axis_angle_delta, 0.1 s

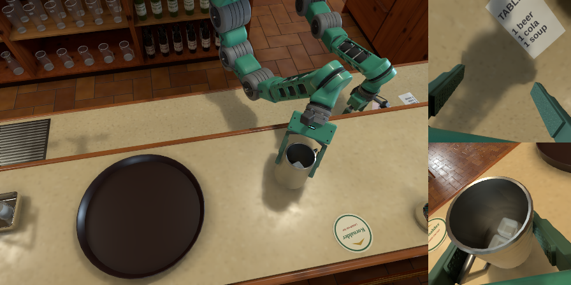R 587 -445 332, 41 -70 -59, -87 -50 0, 80. L 473 58 53, 0 0 -100, 0 -100 0, 104. Base. Camera 751 -812 1029, -43 29 -86, 56 83 0

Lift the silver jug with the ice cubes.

right position: 0.0 0.0 0.8; gripper: 7.0
left position: 0.0 0.0 0.0
base: 0.0 0.0 0.0
